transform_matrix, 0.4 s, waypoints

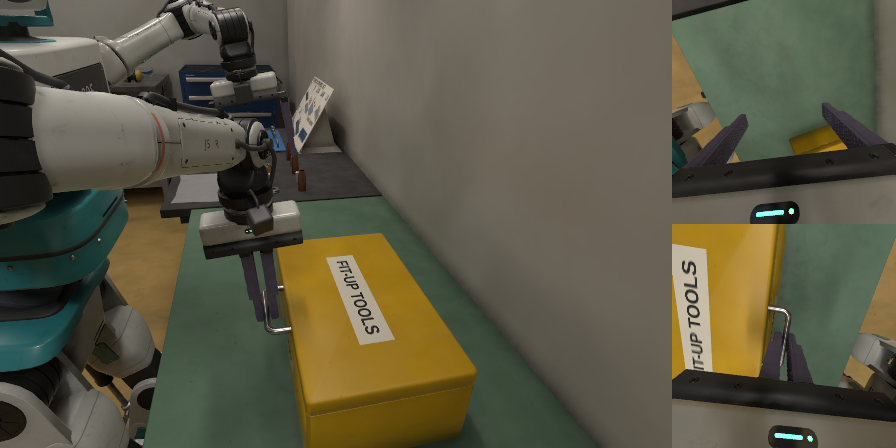R 396 -212 118, 8 0 -100, -100 -4 -8, 10. L 409 166 242, 18 0 -98, 98 -10 18, 128. Base. Camera 398 -687 511, 19 87 -46, 98 -20 3
right matrix: 0.044 -0.996 0.079 0.396 -0.999 -0.044 -0.001 -0.212 0.004 -0.079 -0.997 0.118; gripper: 0.010
left matrix: 0.102 0.979 0.178 0.409 0.995 -0.103 0.000 0.166 0.018 0.177 -0.984 0.242; gripper: 0.128
base: 0.000 0.000 0.000

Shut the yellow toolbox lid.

right matrix: 0.026 -0.998 0.061 0.394 -1.000 -0.026 0.001 -0.212 0.001 -0.061 -0.998 0.119; gripper: 0.025
